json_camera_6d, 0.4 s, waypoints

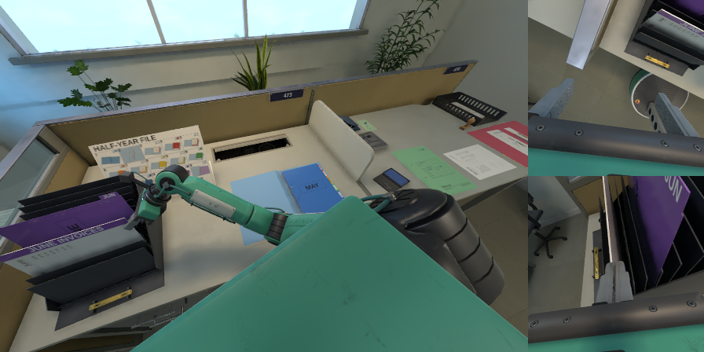R -412 150 541, -72 68 16, -37 -56 74, 1. L -683 200 204, 0 64 77, 83 -43 36, 110. Base. Head -34 50. Camera 720, 0 -64 -77
{"right": {"position": [-0.412, 0.150, 0.541], "rotation": [-0.593, -0.476, -0.649, -0.367, -0.558, 0.744], "gripper": 0.001}, "left": {"position": [-0.683, 0.200, 0.204], "rotation": [-0.559, -0.635, 0.532, 0.829, -0.428, 0.360], "gripper": 0.110}, "base": [0.000, 0.000, 0.000], "head": [-0.593, 0.872]}

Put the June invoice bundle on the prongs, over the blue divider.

{"right": {"position": [-0.417, 0.104, 0.504], "rotation": [-0.594, -0.476, -0.648, -0.367, -0.557, 0.745], "gripper": 0.000}, "left": {"position": [-0.683, 0.200, 0.204], "rotation": [-0.560, -0.636, 0.531, 0.829, -0.428, 0.361], "gripper": 0.110}, "base": [0.000, 0.000, 0.000], "head": [-0.592, 0.872]}
